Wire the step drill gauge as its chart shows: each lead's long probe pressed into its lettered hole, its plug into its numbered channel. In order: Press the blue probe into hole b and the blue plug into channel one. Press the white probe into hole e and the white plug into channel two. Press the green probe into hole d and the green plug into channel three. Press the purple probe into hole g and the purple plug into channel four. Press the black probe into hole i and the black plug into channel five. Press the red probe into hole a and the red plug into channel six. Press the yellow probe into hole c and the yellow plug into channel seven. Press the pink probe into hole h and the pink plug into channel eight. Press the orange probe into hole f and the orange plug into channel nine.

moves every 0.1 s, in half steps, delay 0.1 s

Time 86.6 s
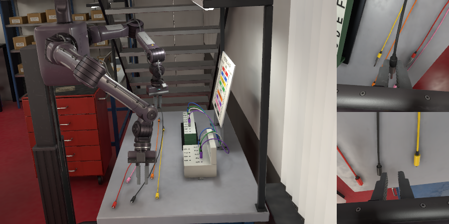C519 R465683570497591458600500492019e426566567 L477653724496599511406500465012e447550774

hold
hold
hold
hold
hold
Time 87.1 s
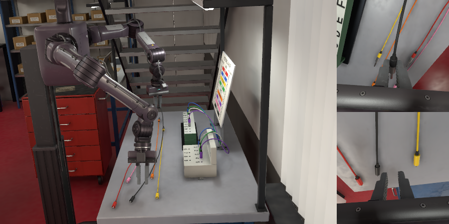C519 R465682570497591458600500492019e426566567 L477653724496599511406500465012e447550774

hold
hold
hold
hold
hold
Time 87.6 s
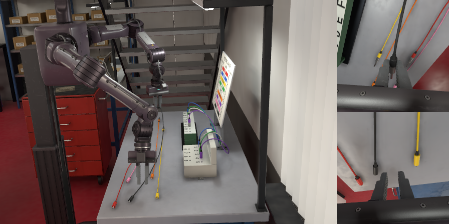C519 R465682570497591458600500492019e426566567 L477653724496599511406500465012e447550774

hold
hold
hold
hold
hold
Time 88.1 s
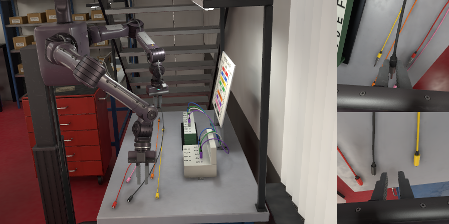C519 R465682570497591458600500492019e426566567 L477653724496599511406500465012e447550774

hold
hold
hold
hold
hold
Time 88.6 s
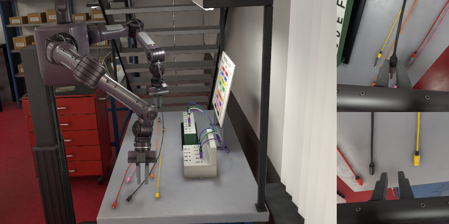C519 R465682570497591458600500492019e426566567 L477653724496599511406500465012e447550774

hold
hold
hold
hold
hold
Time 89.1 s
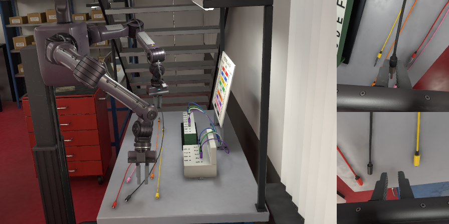C519 R465682570497591458600500492019e426566567 L477653724496599511406500465012e447550774

hold
hold
hold
hold
hold
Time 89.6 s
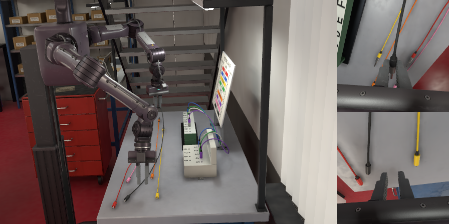C519 R465682570497591458600500492019e426566567 L477653724496599511406500465012e447550774

hold
hold
hold
hold
hold
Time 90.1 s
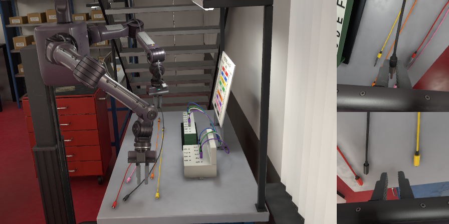C519 R465682570497591458600500492019e426566567 L477653724496599511406500465012e447550774

hold
hold
R488500501
R476504501500504500500
R460510501500514500500
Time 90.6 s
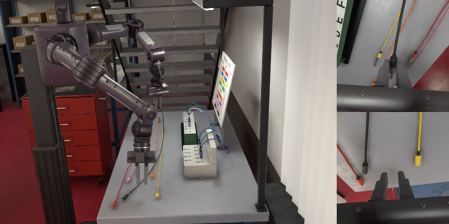C519 R463683570496591458600500491019e425566566 L477653724496599511406500465012e447550774

R450514500498522500500
R451516495498528502500
R457518495500532500500
R463524492500528500500
R469528491500520500500
